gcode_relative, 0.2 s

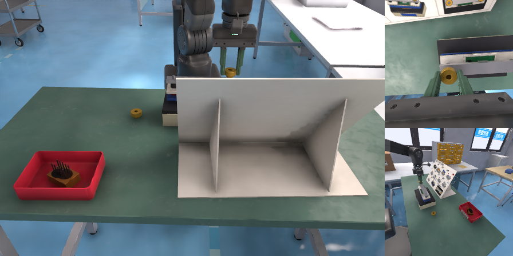R 466 58 154, 0 0 -100, -9 -100 0, 32. Base. Camera 1195 -120 485, -81 8 -58, 9 100 1

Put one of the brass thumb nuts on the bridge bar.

G91 G1 X-0.3 Y0.3 Z-3.8 A0.0 B0.0 C0.0 S22.2
